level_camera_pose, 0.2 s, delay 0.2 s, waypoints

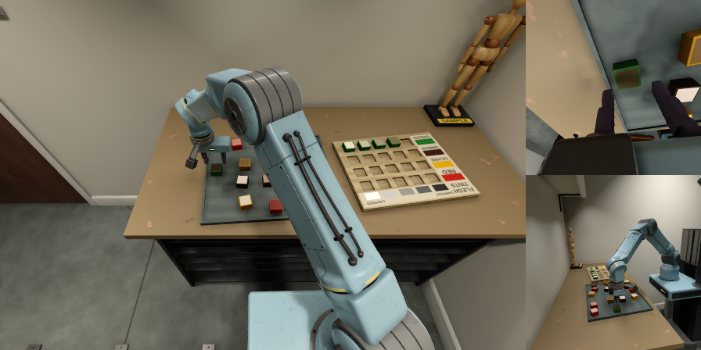R -175 593 544, -1 100 0, 100 1 1, 46. Base. Camera 662, 0 78 63, 100 0 0
R456648386499600500600501501046 B500500500

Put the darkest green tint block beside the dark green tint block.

R456656386499600500600501501046 B500499500
